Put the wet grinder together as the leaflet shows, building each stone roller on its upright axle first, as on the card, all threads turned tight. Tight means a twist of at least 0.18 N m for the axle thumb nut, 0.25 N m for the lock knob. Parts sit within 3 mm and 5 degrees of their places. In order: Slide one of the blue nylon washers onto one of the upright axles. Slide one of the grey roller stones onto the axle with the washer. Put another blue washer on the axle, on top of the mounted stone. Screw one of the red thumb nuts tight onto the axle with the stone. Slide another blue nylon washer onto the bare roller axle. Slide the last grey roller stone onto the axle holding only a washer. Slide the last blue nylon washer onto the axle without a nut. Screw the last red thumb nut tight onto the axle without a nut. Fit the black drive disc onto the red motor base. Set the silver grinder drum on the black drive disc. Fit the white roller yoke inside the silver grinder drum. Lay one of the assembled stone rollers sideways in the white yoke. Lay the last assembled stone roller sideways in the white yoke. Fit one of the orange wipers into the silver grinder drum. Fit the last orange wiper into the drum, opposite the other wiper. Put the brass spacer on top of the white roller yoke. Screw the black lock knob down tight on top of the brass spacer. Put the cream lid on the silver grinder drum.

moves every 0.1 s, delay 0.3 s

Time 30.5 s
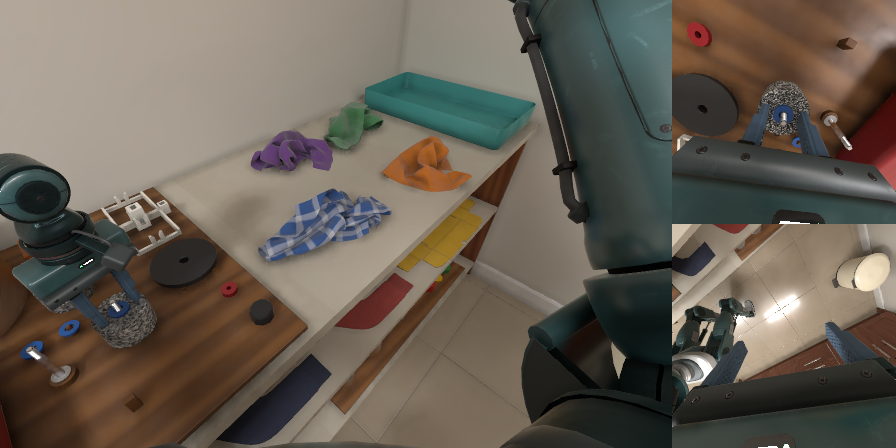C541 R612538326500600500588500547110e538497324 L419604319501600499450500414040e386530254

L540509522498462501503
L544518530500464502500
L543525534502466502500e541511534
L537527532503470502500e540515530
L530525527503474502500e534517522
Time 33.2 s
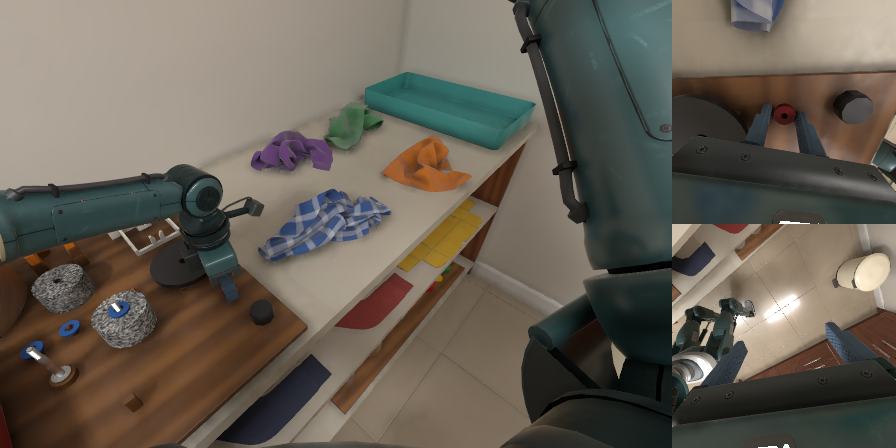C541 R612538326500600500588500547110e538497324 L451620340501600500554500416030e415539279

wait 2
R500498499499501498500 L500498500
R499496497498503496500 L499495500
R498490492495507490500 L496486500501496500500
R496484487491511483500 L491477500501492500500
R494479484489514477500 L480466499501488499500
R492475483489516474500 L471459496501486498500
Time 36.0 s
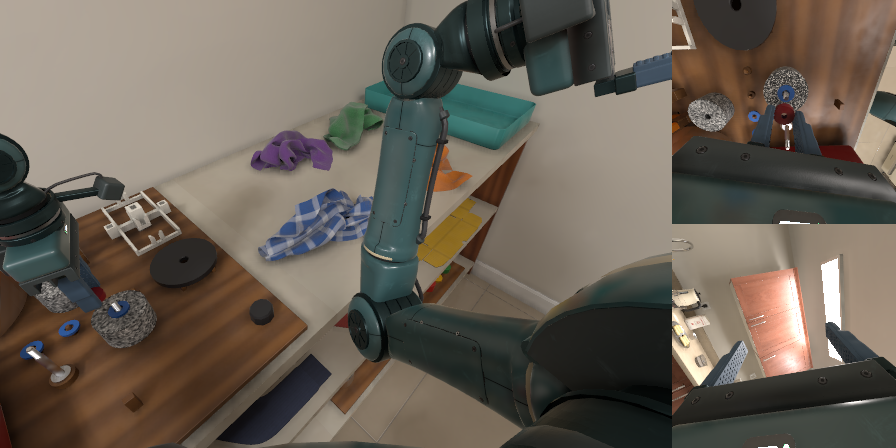C541 R557495307568445451459417538110e518595306 L415594317501600501553500415027e385522250

R439517504483505473500
R438521504484506473500
R438526503485506473500
R438530502485507472500e532512470
R439534502486507472500e530508471
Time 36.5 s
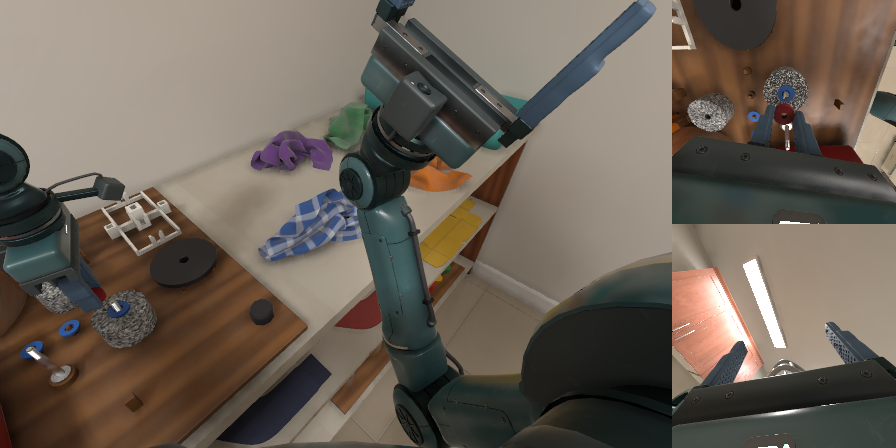C541 R525501308529408472430460559110e533612287 L415594317501600500553500415027e385522250

R440537501487507471500e529505476
R442541501488508471500e529502481
R443545500489508471500e527501485
R445548499490508470500e525499490
R448550498491508469500e522499495
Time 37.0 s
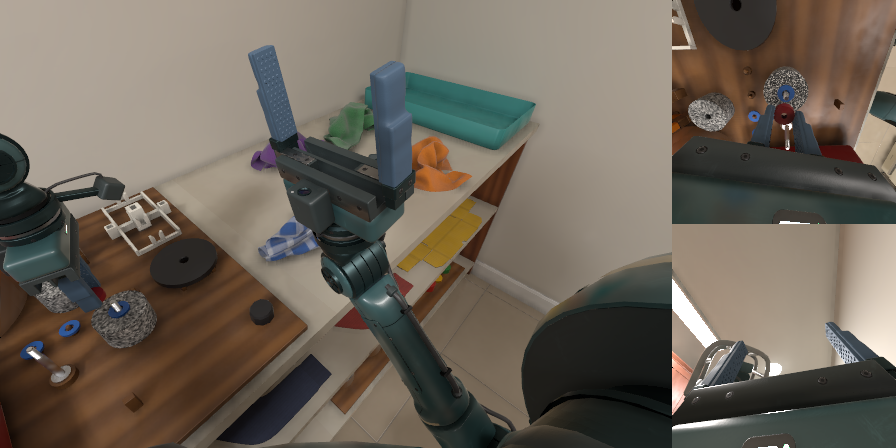C541 R493517309478402498430514570110e549618271 L415594317501600501553500415027e385522250

R451552497492507469500
R454554496493507469500
R457556496495507468500
R460556496496507468500
R463556497498506467500
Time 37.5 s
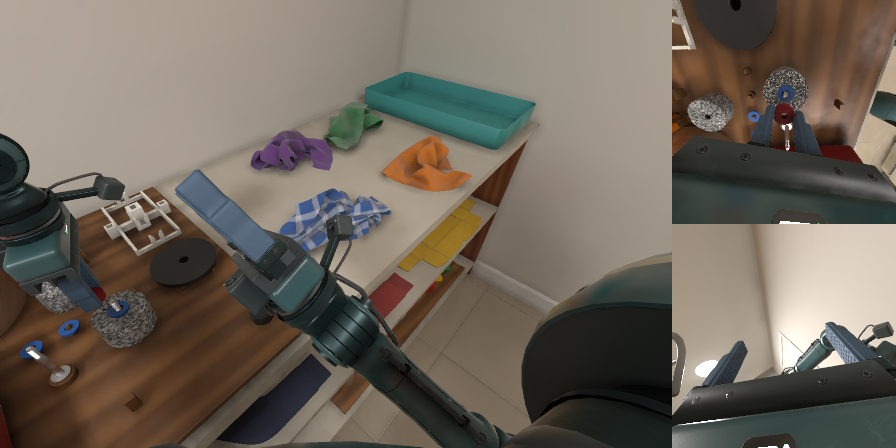C541 R465542308433428520459558570110e560617266 L415594317501600500553500415027e385522250

R466555498500506467474
R470554501503505467500
R473551502506504467500e484488547
R477547505510502466500e479484550
R480543507513500466500e474482547
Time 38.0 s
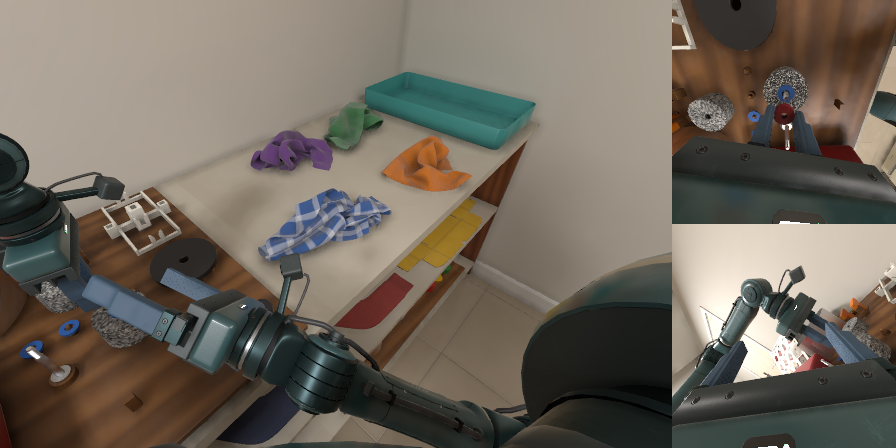C541 R445571305409477533507572569110e562616277 L415594317501600501553500415027e385522250

R483539510516498465500e471479545
R486533512517496466500e469475541
R490526513517494469500e472474535
R493520512515494473500e476477528
R496513508511495481500
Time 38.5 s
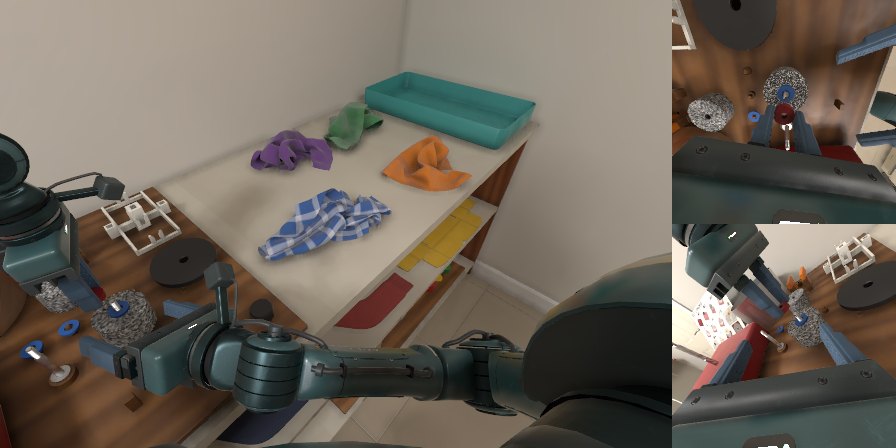C541 R433595308411526537545540580090e551608300 L415594317501600500553500415027e385522250

R498506504506497490500
hold
hold
R500500500500500500500
hold
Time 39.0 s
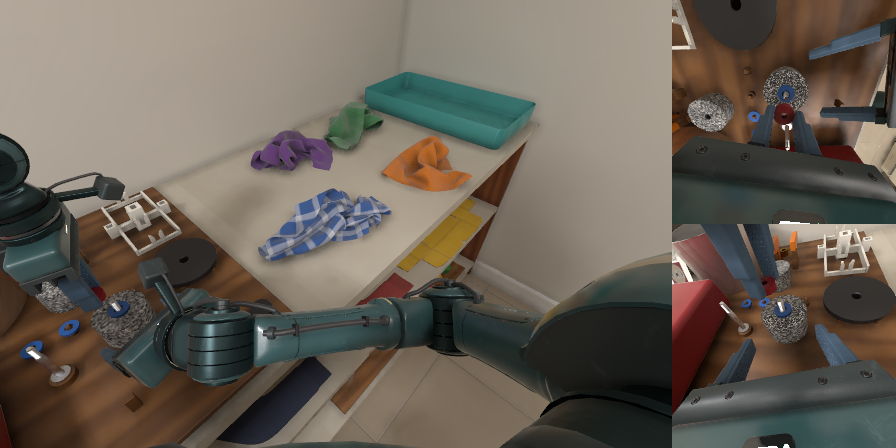C541 R429604313424551539546501589084e540598312 L415594317501600500553500415027e385522250

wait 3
R498501502 L502502502
R496502504500501500500 L505504503
R492505507 L507507504499500500500
R489507508500501500500 L507509505
R486509508 L505511503
R485509508 L503512501
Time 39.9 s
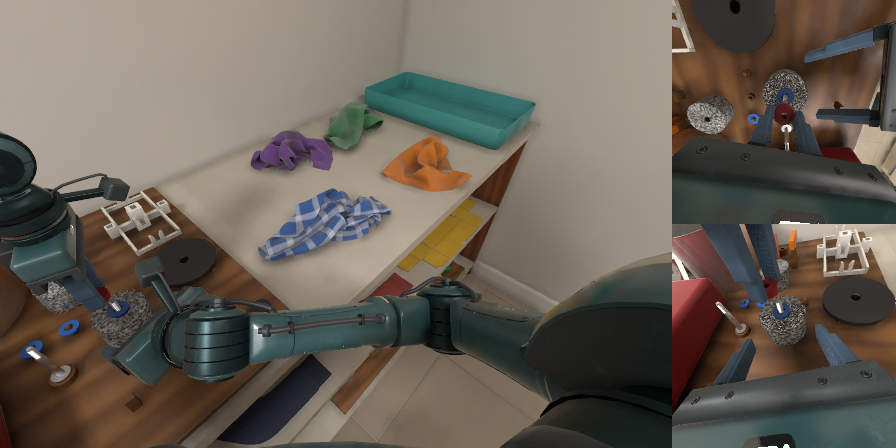C541 R428605314424552540547500588084e539598313 L416595318501600500553500415026e385522251

R486509507 L501511500
R488508506 L500509500
R492506504 L500506500
R496503502 L500504500
hold
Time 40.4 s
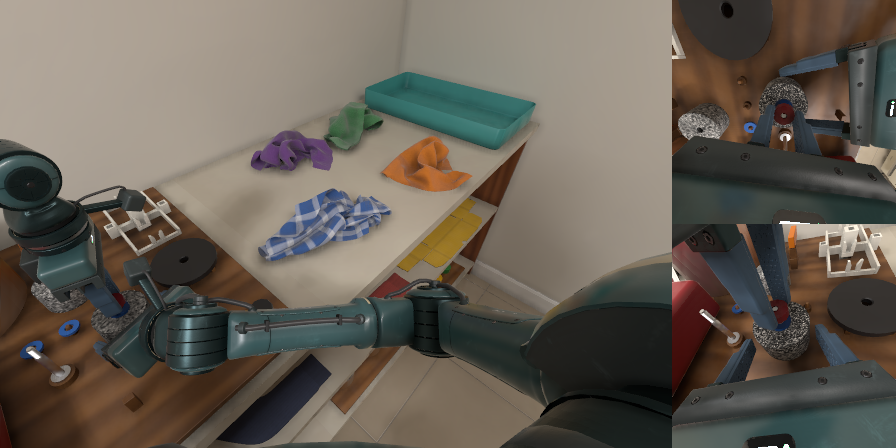C541 R421610318425552540547500588084e535598311 L418601319501600500553499415026e387525254

hold
R500500501499500500460
R500500501499500500460
R500500501500500500460
R500500500500500500490
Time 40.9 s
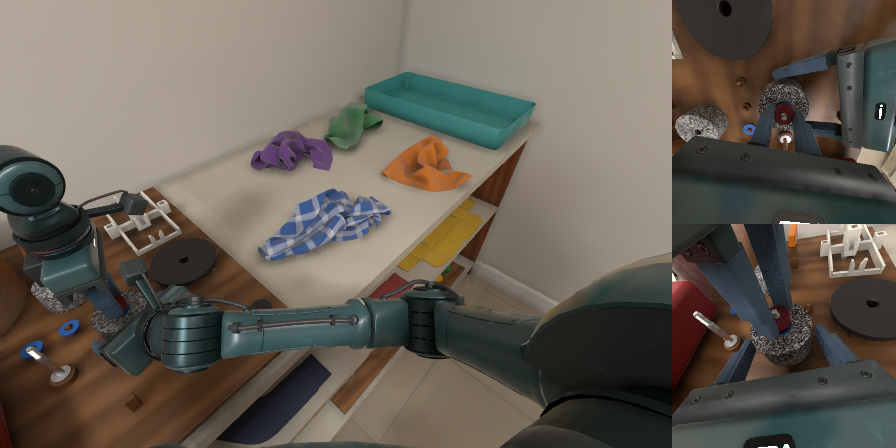C541 R419611319424552540547500588082e533598311 L418602319501600500553499415026e386526254

R500500500500500500490
R500500500500500500490
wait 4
L500501500500517499500e500499500
L500501500500535499500
L500501501500548500500
L500501501500555500500
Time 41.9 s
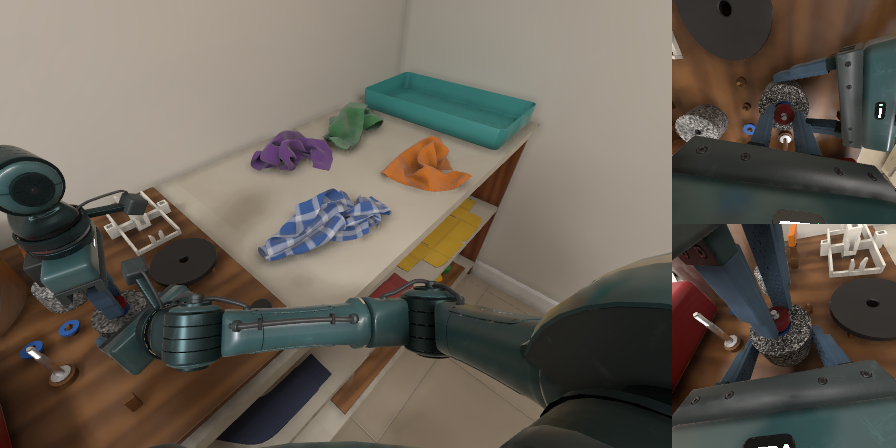C541 R419611319424552540547501588073e533598311 L418602319501600500552499414026e386526254

L500501501501559500500e499505500
L500501501501560500500
L500501501501560500500
L500501501501560500500e499504500
L500501501501560500500
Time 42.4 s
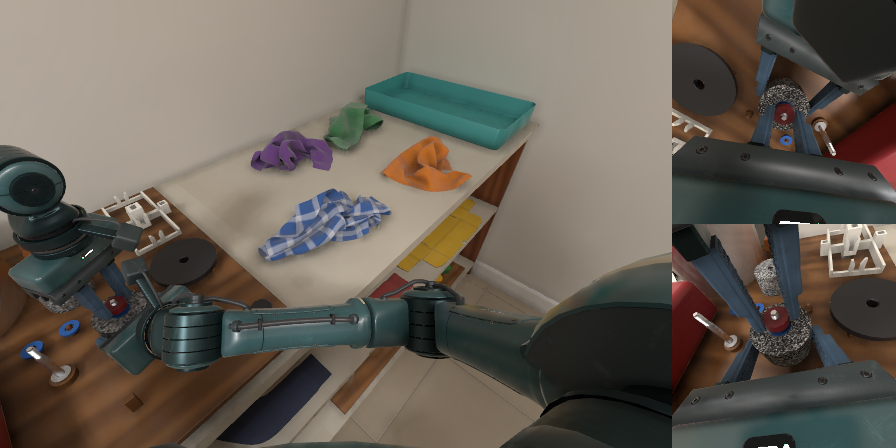C541 R419611319424552540547501588073e533597311 L418602319501600500462500407026e386528254

L500501501501560500500
L500501501500560500500e500504501
L500501501500560500500
L500501501501560500500
L500501501501559499500e498504498
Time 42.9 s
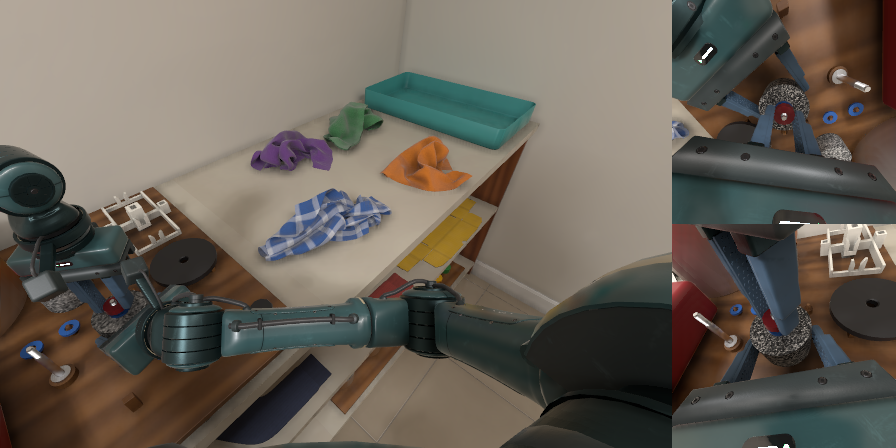C541 R419611319424552540547501588073e533598311 L418602319501600500401501490026e385531254

L500501500501559500500
L500501500501560500500
L500501500500560500500e499503499
L500501501500560500500
L500501501501559500500
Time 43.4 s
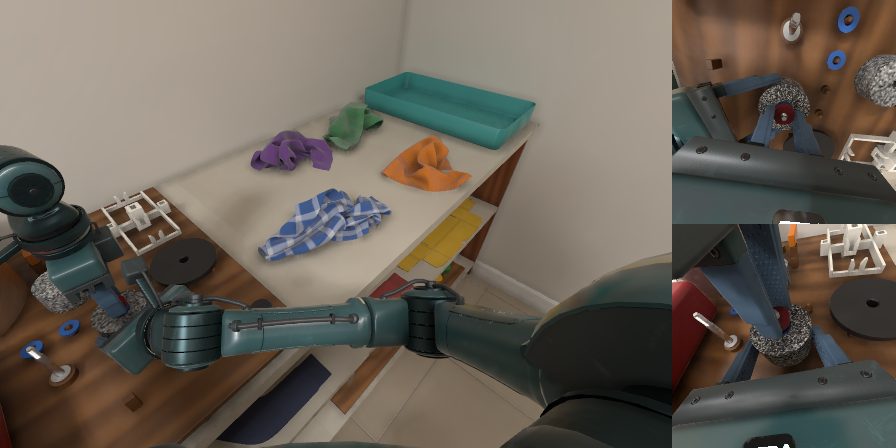C541 R419611319424552540547501588073e533598311 L418602319501600501444500583026e385532253

L500501500501559500500e500501500
L500501500501560500500
L500501501501560500500
L500501501501560500500e499503499
L500501500501560500500
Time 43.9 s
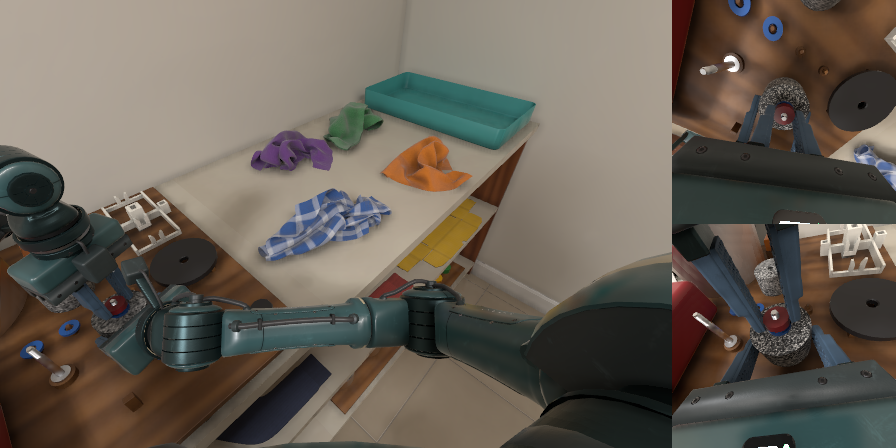C541 R419611319424552540547500588073e533597311 L418602319502600500546500589026e384534253

L500501500501560500500
L500501501501556499500e499503499
L500501501501542499500
L501501500501526500500
L501501500500512500500
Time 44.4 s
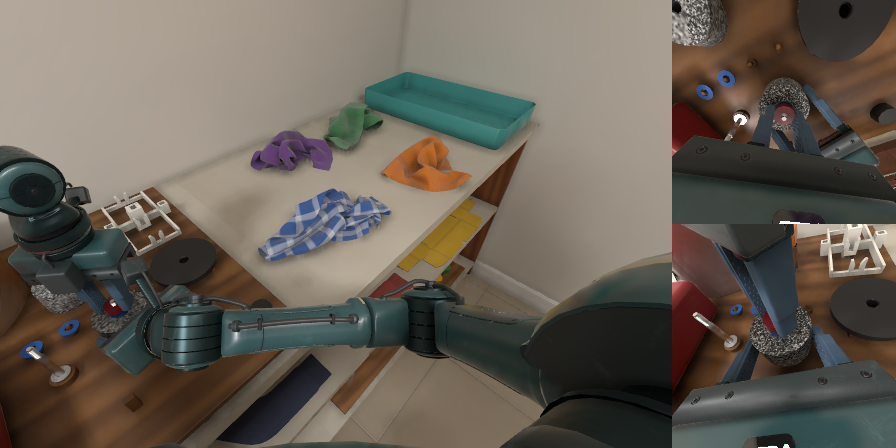C541 R419611319424552540547501588073e533598311 L418602319501600499600499501026e384536253

hold
hold
hold
L500501500500500499510
hold
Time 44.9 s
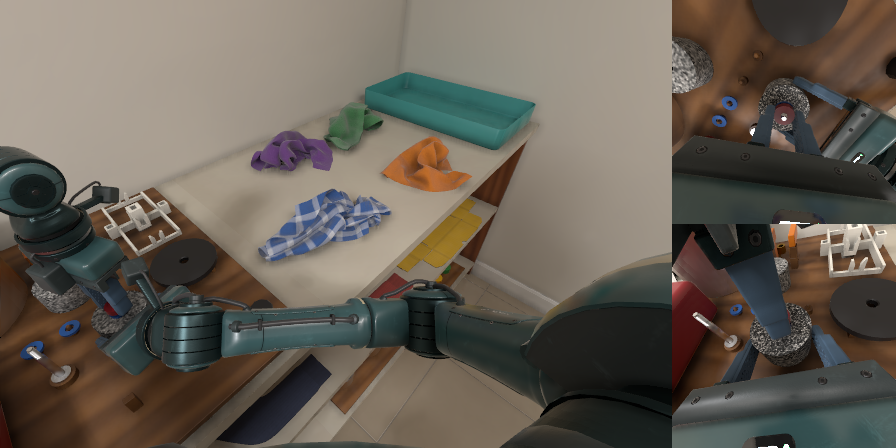C541 R419611319424552540547501588073e533598311 L418602319501600499595499468026e384536253

hold
hold
L500500500500490500500
L500499500500475500500e501495501
L500499501500459500500
L500499501500447500500
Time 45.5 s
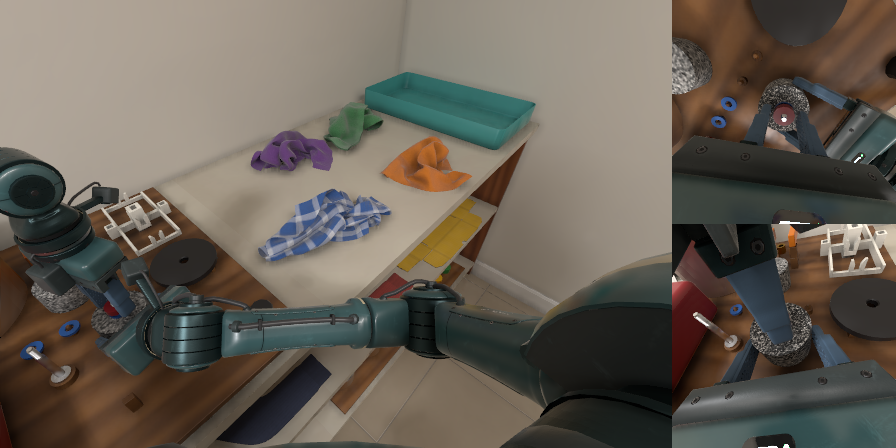C541 R419611319424552540547501588073e533598311 L418603319501600499595498468036e384537253

L500500500499441500500
L500500500499439500500e501497501
L500500500500438500500
L500499500500438500500e501495501
L500500500499439500500
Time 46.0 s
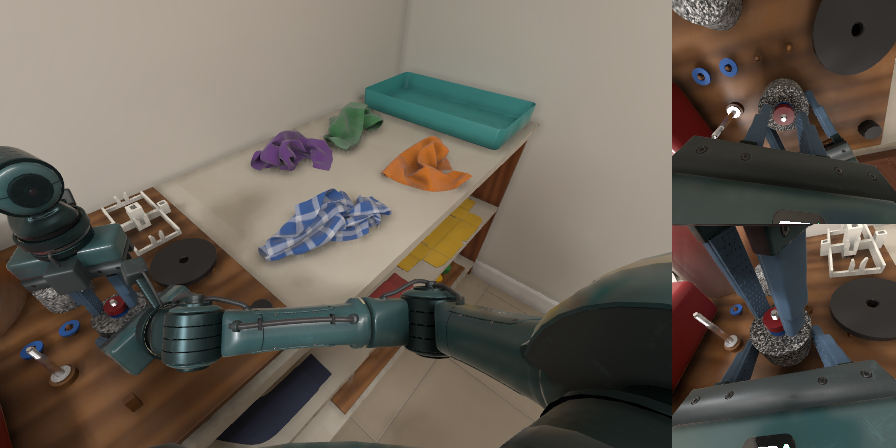C541 R419611319424552540547501588073e533598311 L418602319502600500591499541036e384536253

L500500500499439500500
L500500500500439500500e501496501
L500500500500438500500
L500500500499438500500e502495502
L500501499499439500500
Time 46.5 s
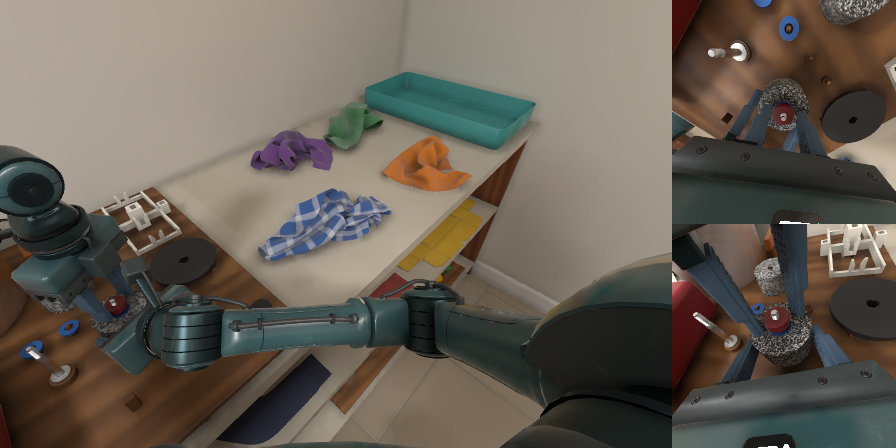C541 R419611319424552540547501588073e533598311 L418602319501600500504500600036e384534253

L500500500500439500500
L500500500500438500500e501494500
L500500500499438500500
L500500500499438500500
L500500500500439500500e500496499
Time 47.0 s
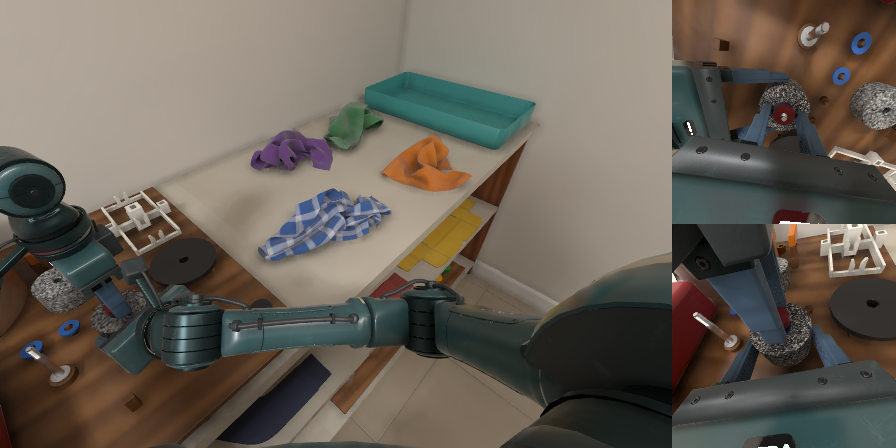C541 R419611319424552540547501588073e533598311 L418602319501600500412500547036e385532253

L500500500500439500500
L500500500500439500500e502493501
L500500500500438500500
L500499500500439500500
L500500500499439499500e502495501
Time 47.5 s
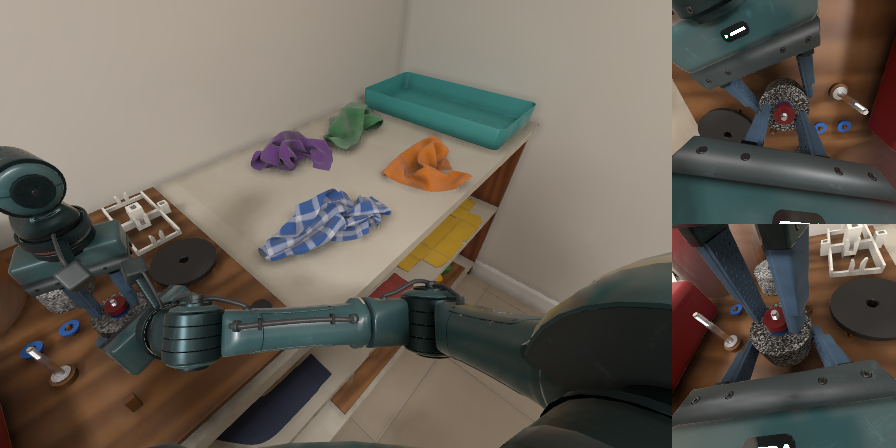C541 R419611319424552540547501588073e533598311 L418602319500600500419500442036e385530254

L500500500500439500500
L500500500500438500500
L500500500500448500500
L500500500499465500500e502495501
L500500500500482500464
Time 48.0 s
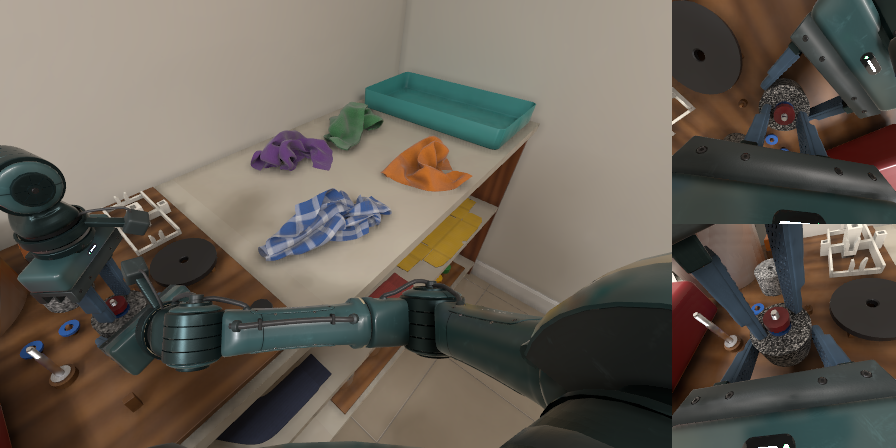C541 R419611319424552540547501588073e533598311 L418602319501600500516500401036e386527254

L500500500500493500500
hold
hold
L500500500500509500500
L500500500500525500500
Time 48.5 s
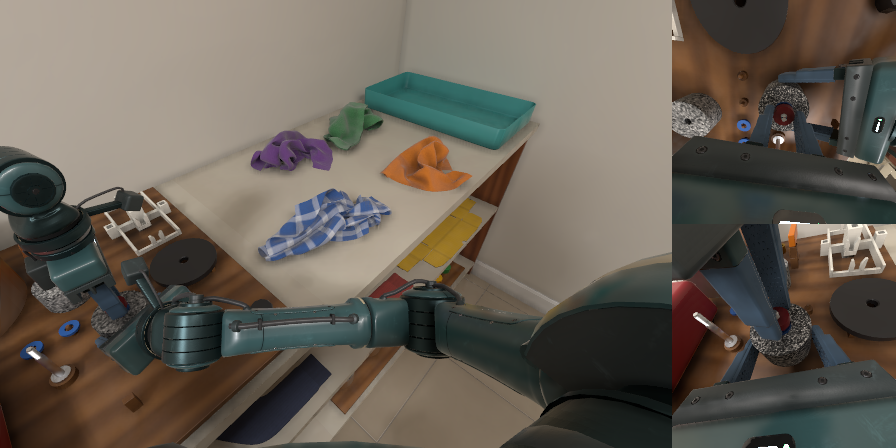C541 R419611319424552540547501588073e533598311 L418602319501600500566499425028e387525255

L500500500500541500500
L500500500500553500500e498504498
L500500500501559500500
L500500500501562500500e498505499
L500500500500562500500
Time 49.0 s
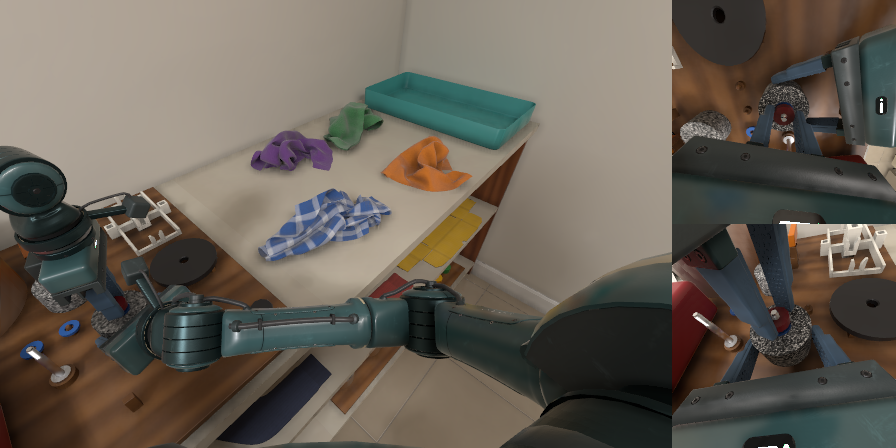C541 R419611319424552540547501588073e533598311 L418602319501600499539499408028e386527255

L500500501500562500500e499502499
L500500501501561500500
L500500501501561500500
L500500501501561500500e498504498
L500500501501562499500
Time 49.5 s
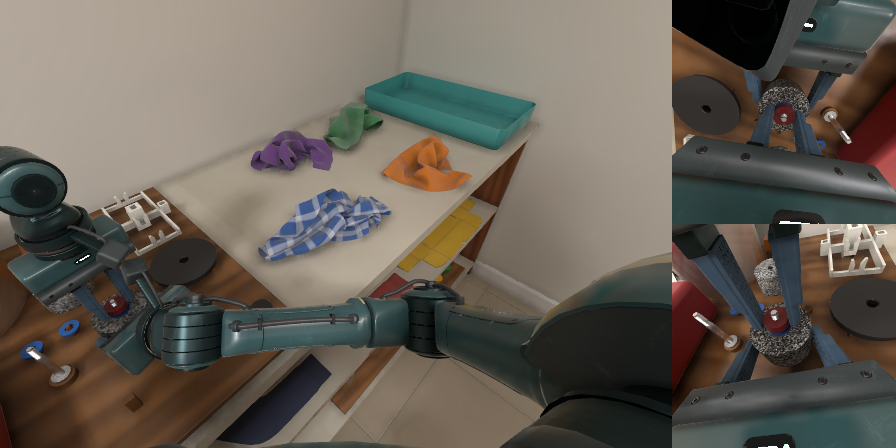C541 R419611319424552540547501588073e533598311 L418602319501600499436500423028e386529254

L500500501501562499500
L500500500501562500500e498503498
L501500500501561500500
L501500500500561500500
L500500500500562500500e499503499
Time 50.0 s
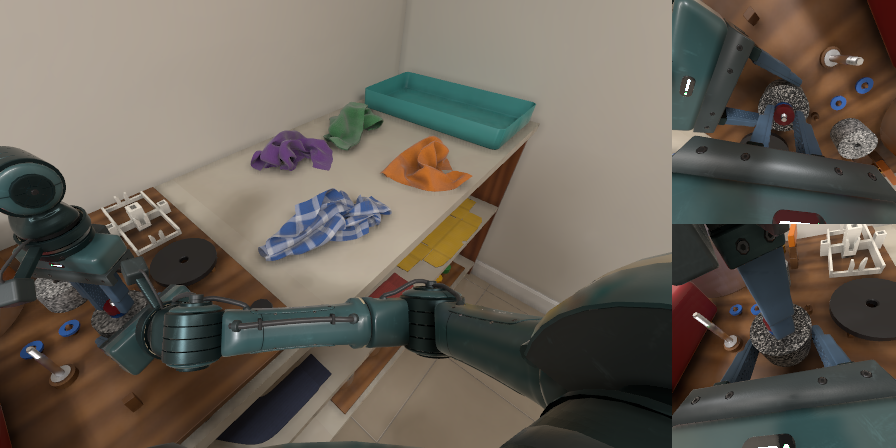C541 R419611319425552540547500588073e533598311 L418602319501600500403501523028e385532254

L500500500500562499500
L500500500500561499500e500501500
L501500500500561500500
L501500500501562500500
L501500500501562500500e499503499
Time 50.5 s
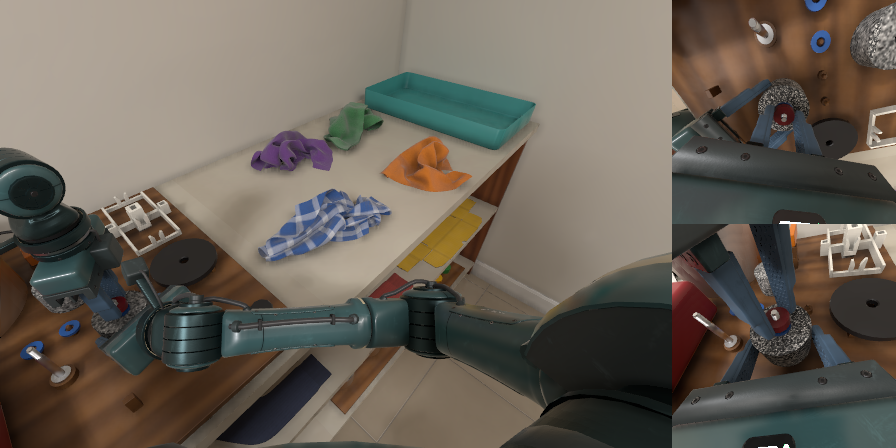C541 R419611319424552540547501588073e533598311 L418603319501600500478500598028e384534253

L500500500500562500500
L500500500500561500500e500501500
L500500500500562500500
L500500500501561500500
L500500500501552500500e500500500
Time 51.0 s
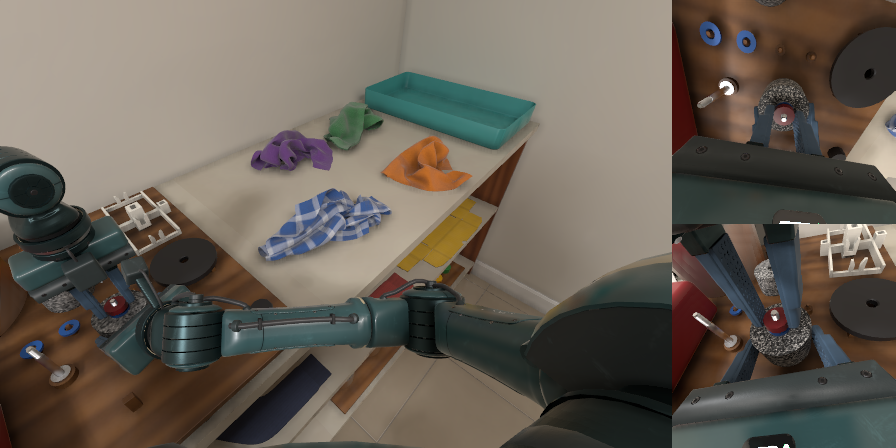C541 R419611319424552540547501588073e533598311 L418602319501600500578499563028e384535253

L500500500500535499500
L500500500500519500500
hold
hold
hold
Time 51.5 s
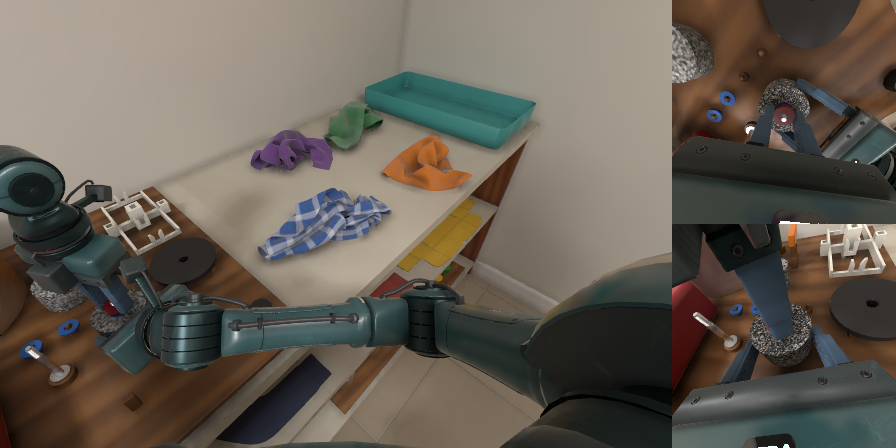C541 R419610319424552540547500588073e533597311 L418602319501600500597499474028e384535253

L500500500500500500510
L500500500500500500508
hold
hold
L500500500500491500500
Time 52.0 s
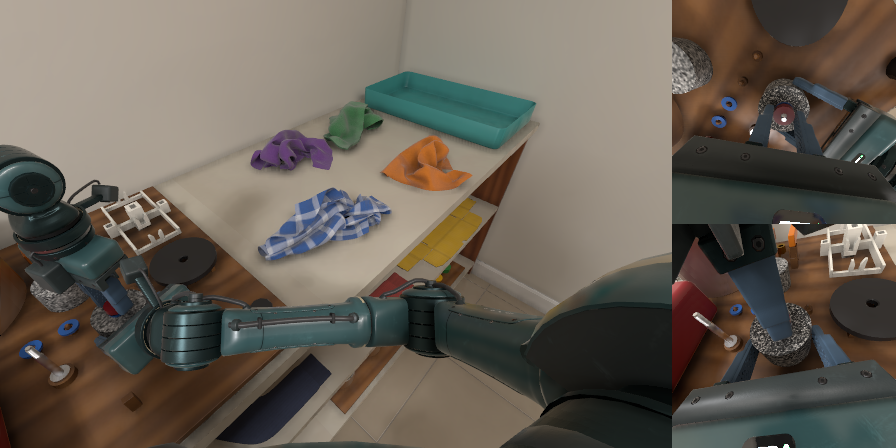C541 R419610319424552540547501588073e533597311 L418602319501600500595499468034e384535253

L500500500500475500500
L500500500500459500500
L500500500500447500500e500497500
L500500500500441500500
L500500500500439500500e500497500
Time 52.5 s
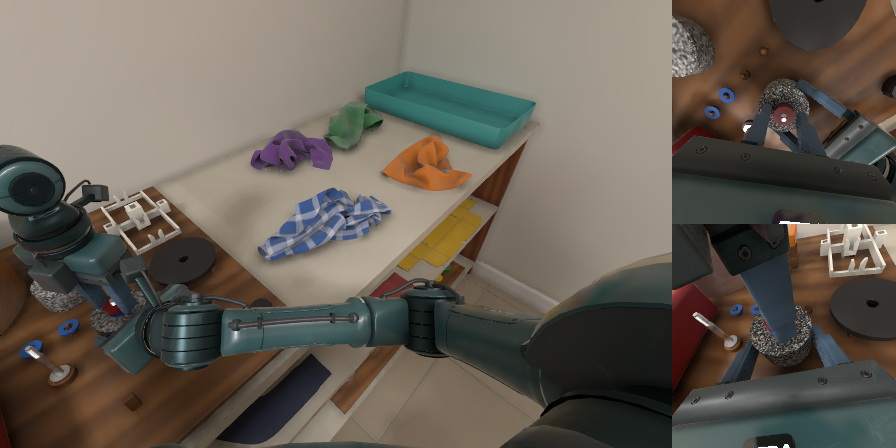C541 R419610319424552540547501588073e533597311 L418602319501600500600499491036e384535253

L500501500499439499500
L500500500499438500500e500496499
L500500500499438500500
L500499500500439500500e501496501
L500500500500439500500
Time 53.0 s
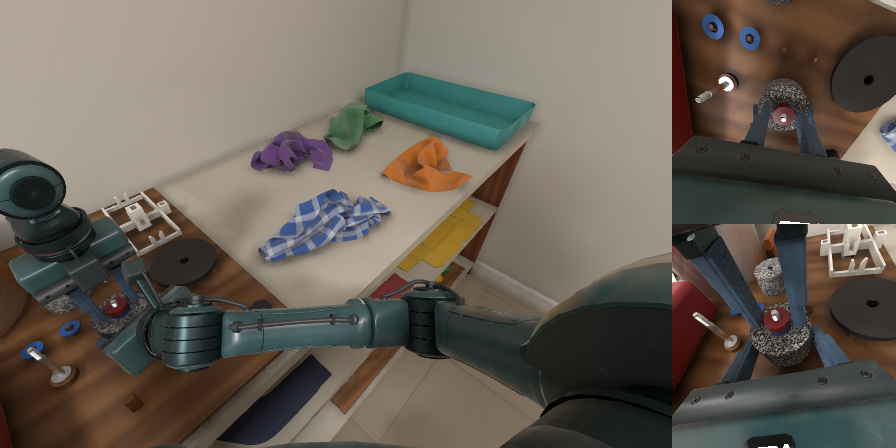C541 R419611319424552540547501588073e533598311 L418603319502600500556499583036e384535253

L500500500500438500500e500495499
L500500500499438500500
L500500500499439500500e501494500
L500500500499439500500
L500500500500438500500
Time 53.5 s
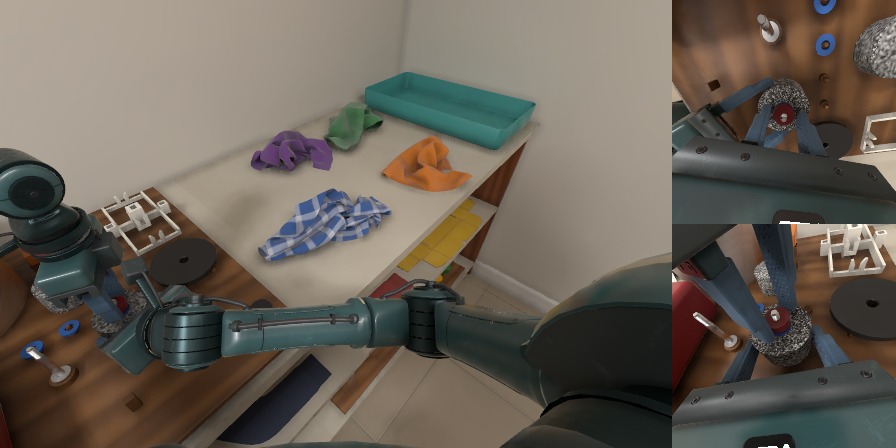C541 R419611319424552540547501588073e533598311 L418602319501600501450500586036e384533253

L500500500500438500500e500496499
L500500500500439500500
L500500500499439500500e502494501
L500501500499438500500
L500500500500439500500
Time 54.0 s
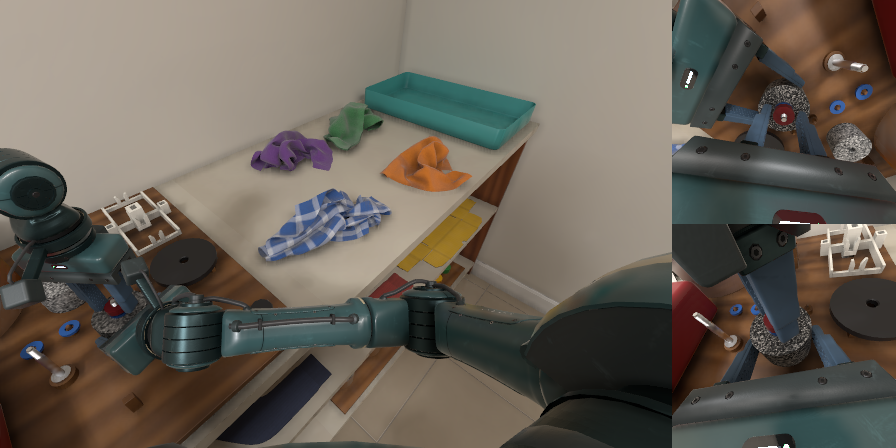C541 R419611319424552540547501588073e533598311 L418603319501600500400501494036e385531254

L500499500500439500500e501495500
L500500500500439500500
L500500500500439500500e502493501
L500500500500438500500
L500499500500438500500
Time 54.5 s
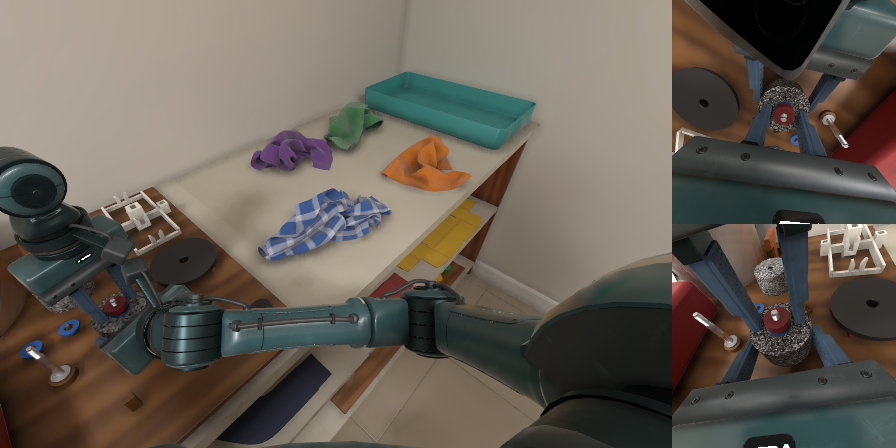C541 R419611319424552540547501588073e533597311 L418602319501600500462500408036e386529254

L500500500500448500500e502495501
L500500500500466500500
L500500500500482500464
hold
hold
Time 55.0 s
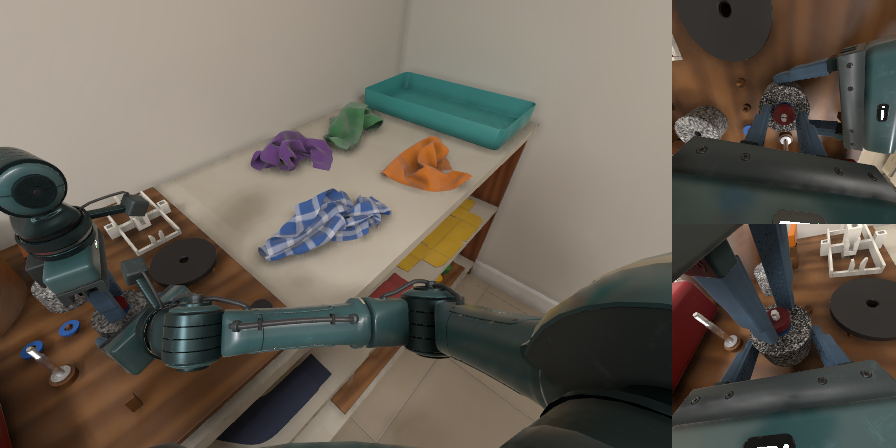C541 R419611319424552540547501588073e533597311 L418602319501600500558500419036e387526255

L500500500500500500500
L500500500500509500500
L500500500500525500500
L500500500500541500500
L500500500500553500500e498503498
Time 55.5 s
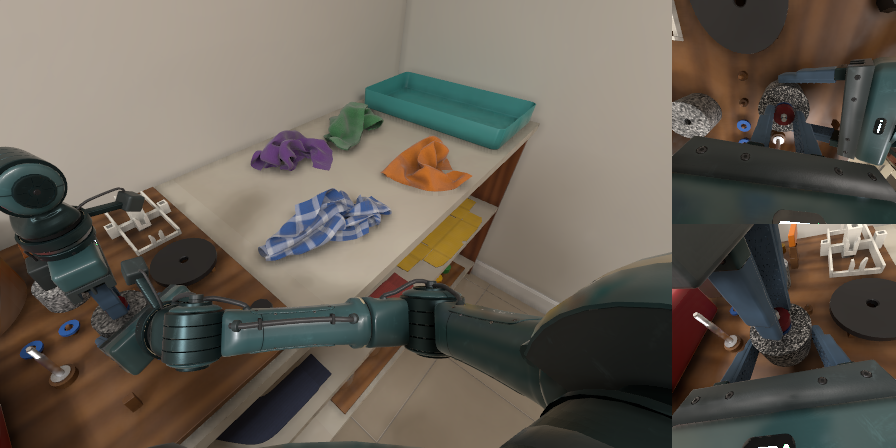C541 R419611319424552540547501588073e533598311 L418602319501600500565499424027e387526255

L500500500500559500500
L500500500500561500500
L500500500500561500500e498504498
L500500500501561500500
L500500500500562500500e499502499
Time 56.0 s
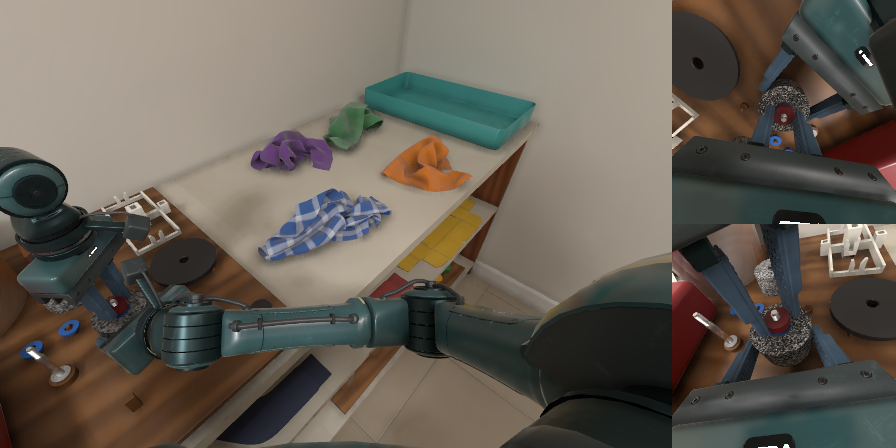C541 R419611319424552540547501588073e533598311 L418602319500600500486500401027e386528254

L500500500500562500500
L500500501500562500500
L500500500501561499500e499504500
L500500500501561499500
L500500500501561500500
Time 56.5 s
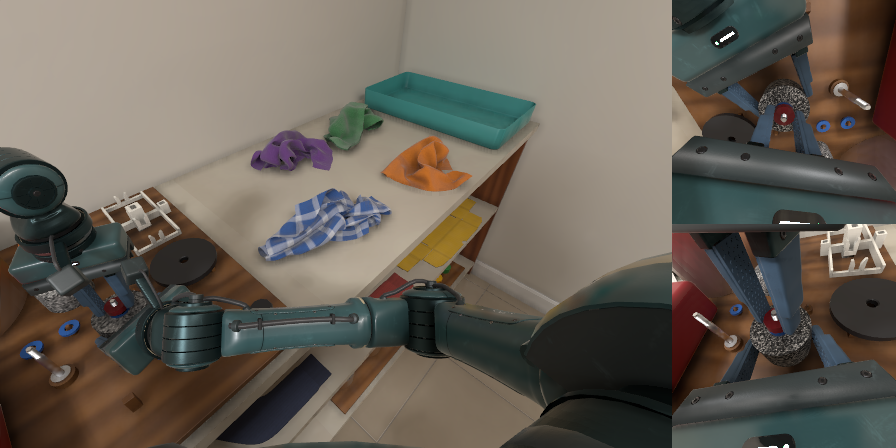C541 R419611319424552540547501588073e533598311 L418602319500600500405500469027e385530254

L500500501500562500500e499503499
L500500501500562500500
L500500500501562500500
L500500500501561500500e499503499
L500500500501561500500
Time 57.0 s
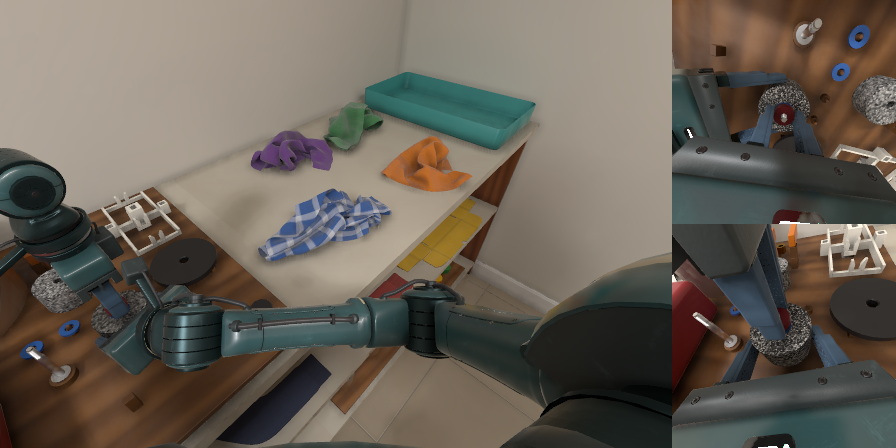C541 R419611319424552540547501588073e533598311 L418603319501600500430501571027e385533253

L501500500500561500500e500502500
L500500500500562500500
L500500500500562500500e500501500
L500500500501562500500
L500500500501561500500
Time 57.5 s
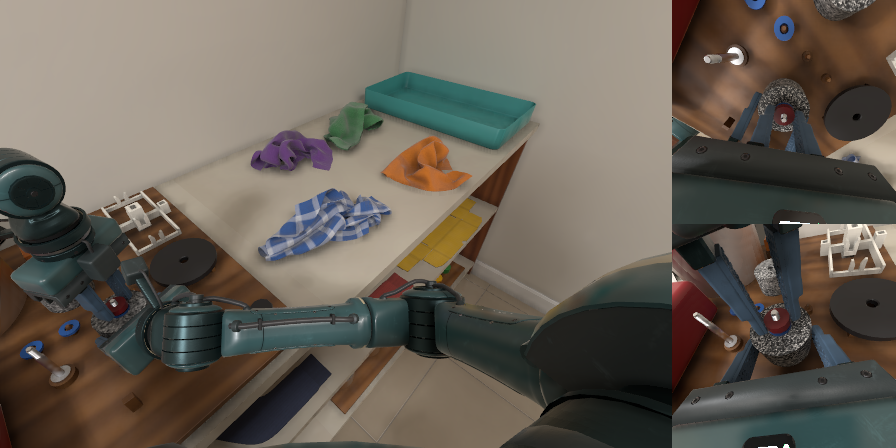C541 R419611319424552540547501588073e533597311 L418603319501600500532500595027e384534253

L500500500500561500500e500501500
L500500500500561500500
L500500500500552500500
L500500500500535499500
L500500500500518499500
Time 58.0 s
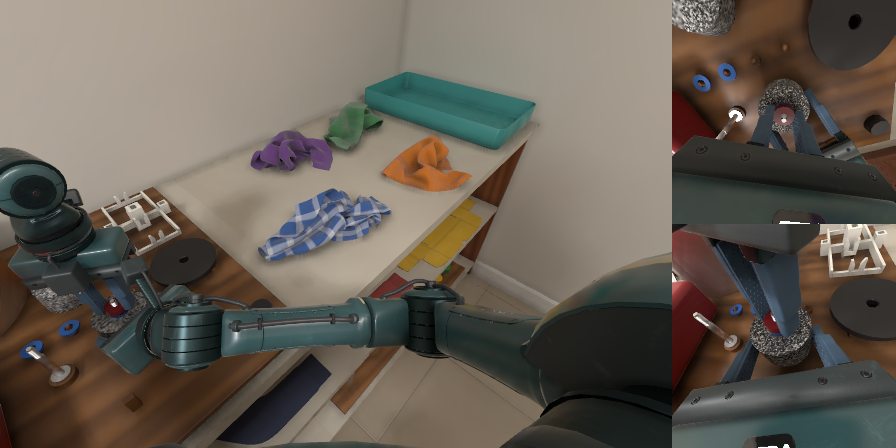C541 R419611319424552540547501588073e533598311 L418603319501600499599499513027e384536253

hold
L500500500500502500500
hold
hold
L500500500500500500510
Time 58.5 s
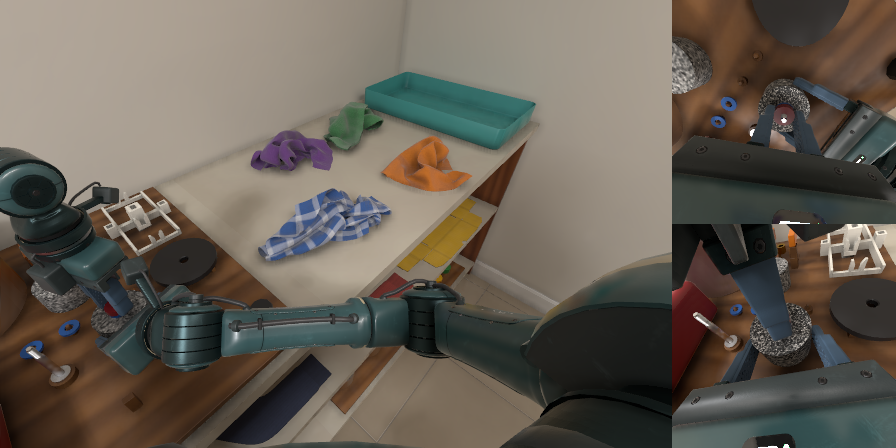C541 R419611319424552540547501588073e533598311 L418603319501600499595499468027e384537253

L500500500500500500509
hold
hold
L500500500500491500500e501496501
L500500500500475500500
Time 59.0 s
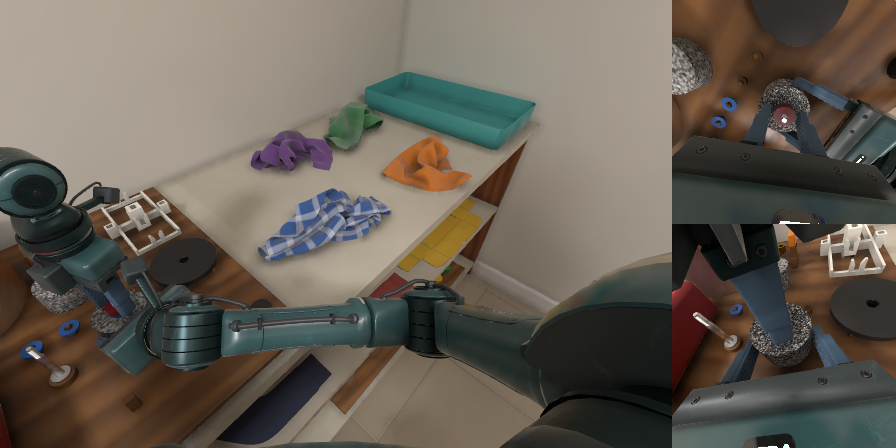C541 R419611319424552540547501588073e533598311 L418603319501600499595499468036e384537253

L500500500500459500500
L500500500500447500500e500498500
L500500500500441500500
L501500500500438500500e500497500
L500500500500439500500
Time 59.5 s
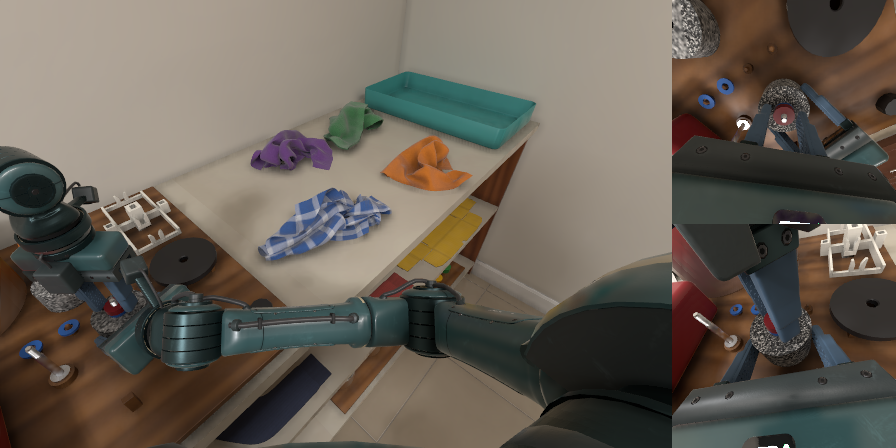C541 R419611319424552540547501588073e533597311 L418602319501600499600499510036e384536253

L500500500500438500500e501496501
L500500500499438500500
L500500500499439500500
L500500500500439500500e501496501
L500500500500439500500
